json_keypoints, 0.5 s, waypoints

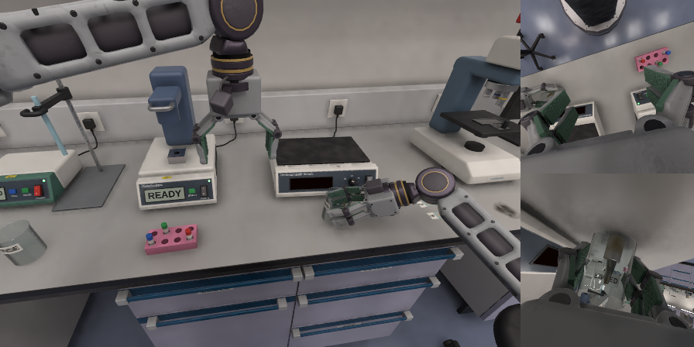R 563 -286 43, 35 79 -50, -92 40 -1, 65. L 507 -27 267, 0 0 -100, 0 100 0, 112. Camera 113 -15 507, 80 -11 -59, -14 -99 0
{"right": {"points": [521.2, -380.8, 103.5, 602.0, -302.7, 43.7, 523.6, -268.8, 42.9]}, "left": {"points": [507.6, -27.5, 386.8, 507.2, 38.7, 266.9, 507.4, -93.3, 266.6]}}

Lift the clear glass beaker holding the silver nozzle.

{"right": {"points": [523.8, -382.6, 154.6, 597.8, -301.6, 94.6, 532.9, -273.5, 93.9]}, "left": {"points": [508.2, -27.3, 386.1, 507.8, 38.8, 266.2, 508.0, -93.2, 266.0]}}
